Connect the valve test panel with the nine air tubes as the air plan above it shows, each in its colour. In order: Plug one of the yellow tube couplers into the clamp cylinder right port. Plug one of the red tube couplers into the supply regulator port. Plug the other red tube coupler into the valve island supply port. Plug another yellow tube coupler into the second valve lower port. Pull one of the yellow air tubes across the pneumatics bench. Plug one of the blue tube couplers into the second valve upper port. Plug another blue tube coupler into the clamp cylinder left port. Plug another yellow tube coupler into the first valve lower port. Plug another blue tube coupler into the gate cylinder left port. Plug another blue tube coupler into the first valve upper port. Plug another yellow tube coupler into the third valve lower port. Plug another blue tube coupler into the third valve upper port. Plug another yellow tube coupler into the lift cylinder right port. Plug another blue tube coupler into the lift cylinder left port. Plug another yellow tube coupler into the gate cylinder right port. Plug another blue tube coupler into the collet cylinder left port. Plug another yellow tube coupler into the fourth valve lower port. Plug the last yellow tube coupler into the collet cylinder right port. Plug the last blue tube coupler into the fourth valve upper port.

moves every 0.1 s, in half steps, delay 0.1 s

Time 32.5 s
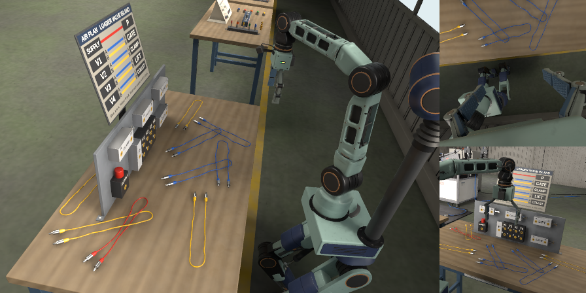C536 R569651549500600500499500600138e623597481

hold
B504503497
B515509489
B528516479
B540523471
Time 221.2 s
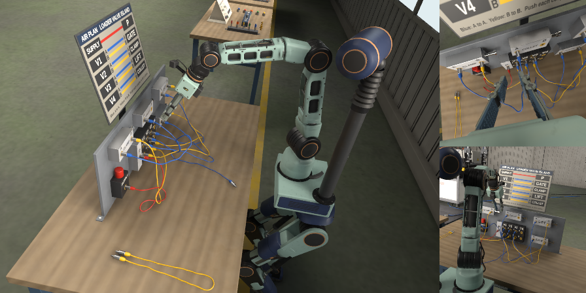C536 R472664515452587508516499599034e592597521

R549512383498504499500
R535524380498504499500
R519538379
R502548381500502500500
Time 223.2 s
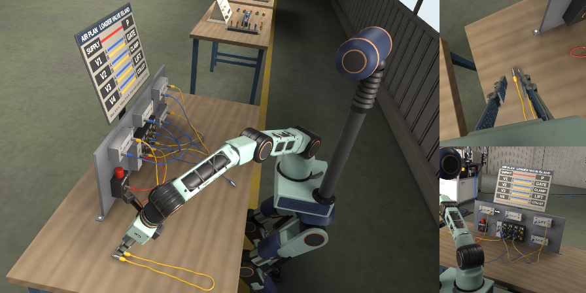C536 R452720409453587515528499596034e545654464

hold
hold
hold
hold
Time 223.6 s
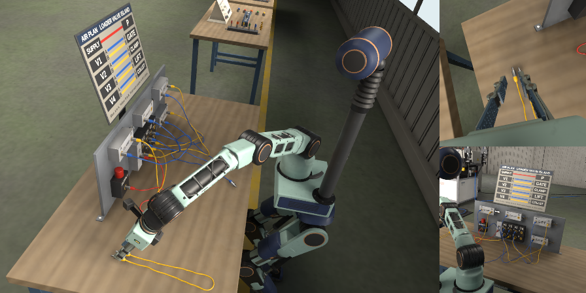C536 R452723409453587515528499596034e545655463

R477512508500500500487
R457522518502498501500
R449530523
R457526518
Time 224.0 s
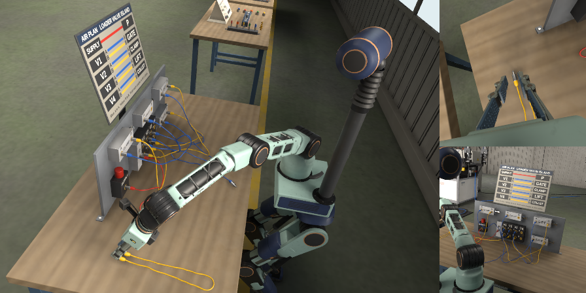C536 R447726411453587515528499596025e542660464

R469526511
R481528506
R493524501
R498518499
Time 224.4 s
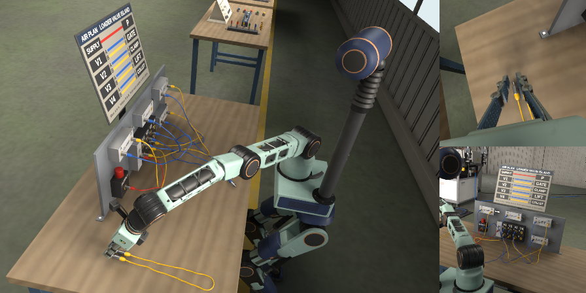C536 R440732414453587515528499596021e538672464

R506510497
R512504495
R519500494
R524502493
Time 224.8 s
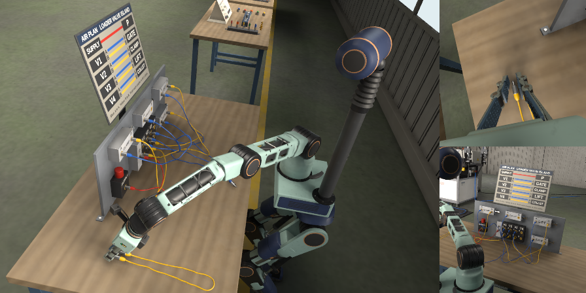C536 R441734414452586515528499596021e539669464

R529500493
R529500493
R524504493
R517504493
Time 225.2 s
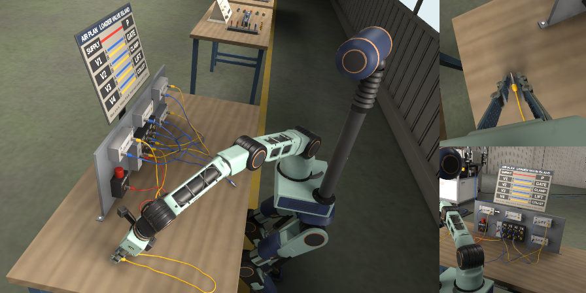C536 R447735412452586515527499596021e542660464

R511504497
hold
hold
R500504500500500500479
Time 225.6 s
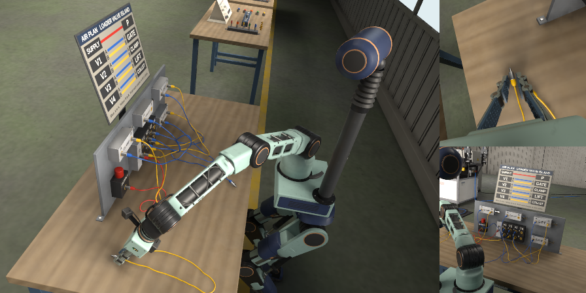C536 R450735411452586515528499596021e543658463

hold
hold
hold
hold
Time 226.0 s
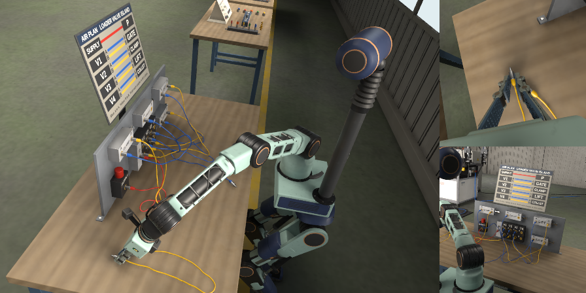C536 R450735411451586514527499596013e543658463

hold
hold
hold
R501468503501500498500
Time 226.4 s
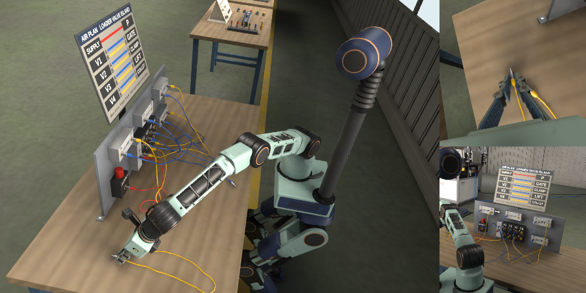C536 R450735411451586514527500596012e543658463

R506434506
R526406516498498499500
R551406532500498500500
R577412548500498500500
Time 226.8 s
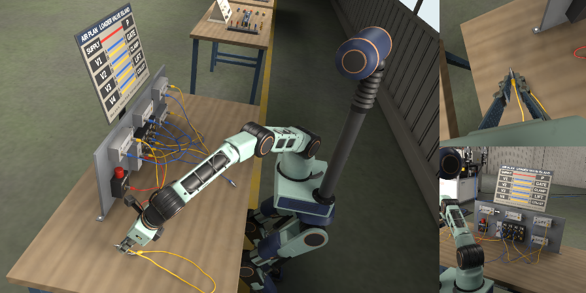C536 R453720414452586514526500596012e546649466

R591430555
R599442562501498498500
R602446564
R603448566
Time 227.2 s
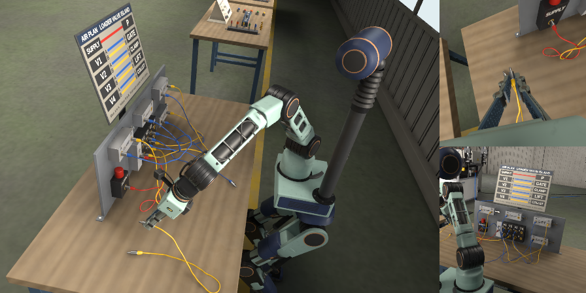C536 R473706426451586512524500597012e561621478

R597452568502500496500
R590456578504498497500
R579460590
R564468605501500498500
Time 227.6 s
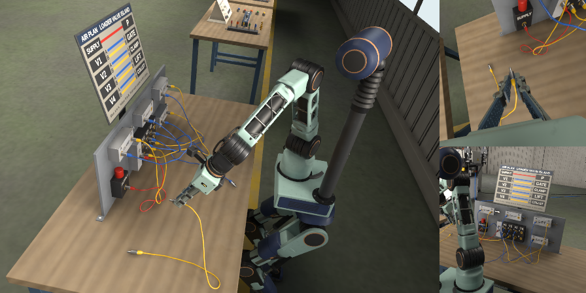C536 R494695442450586512522500597012e579605495

R550478615501500498500
R536486624502498496500
R527490628
R520492628501500498500
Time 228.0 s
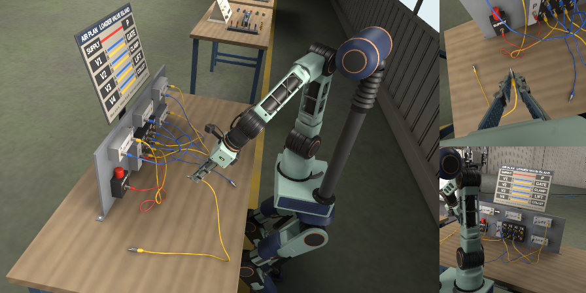C536 R504691468451586511521500598012e595597515

R520492628503498499500
R521492627
R519494626
R520494628500498500500
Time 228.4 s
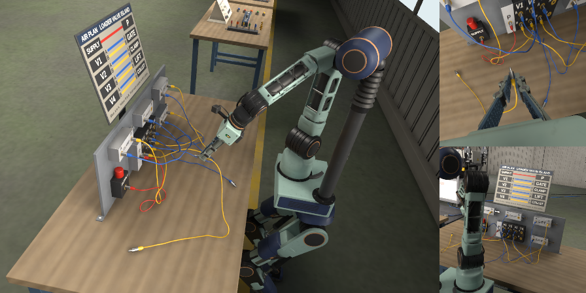C536 R508689495451586510520500598012e611597530

R520494628
R517494629e556520548
R507496626503500499500e539518541
R489502623503498499500e514510525
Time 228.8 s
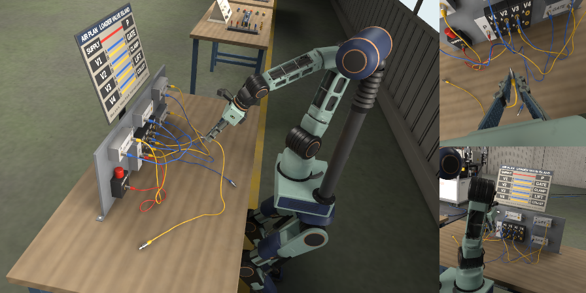C536 R512688524450586509518501598012e626601542

R467508621503498499500e484498509
R435518604e438482489
R416528580503500499500
R430528551
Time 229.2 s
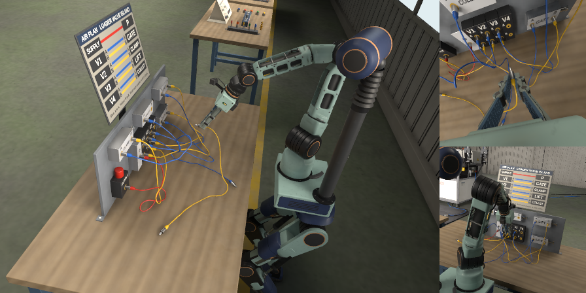C536 R503691548451587508516501599012e623601545

R453524525
R467522512503500504500e450492462
R468524510501498503500e449492455
R469526511
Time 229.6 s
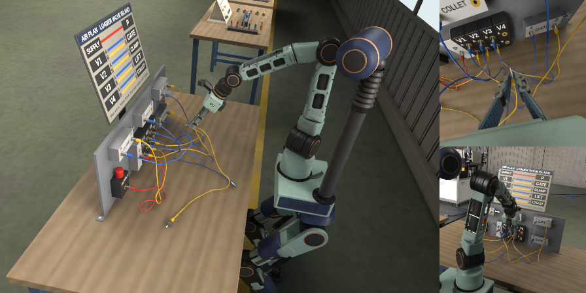C536 R493697553451587508516499599012e607598537

R470524509
R465526506e420506403
R456532506502498501500e409516408
R455544508e408524435
